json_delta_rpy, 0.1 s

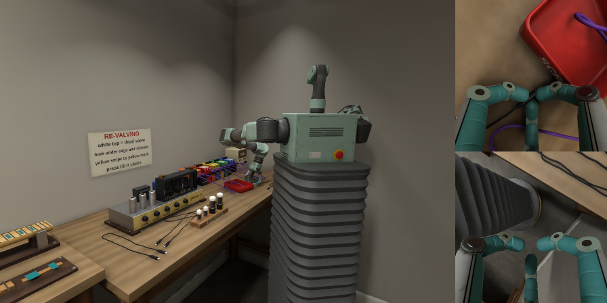R 406 -116 121, -26 23 -94, 71 -62 -34, 19, tips 0 -18 132, 15 9 133, -15 9 133. L 460 195 2, -15 34 -93, -38 85 37, 10, tips 0 16 132, 12 -6 132, -10 -5 132. Base. Camera -1002 527 482, 98 -12 -17, -12 -99 1

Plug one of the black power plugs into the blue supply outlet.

{"left": {"position": {"x": -0.1, "y": -0.3, "z": 0.3}, "grip": 0.00}}
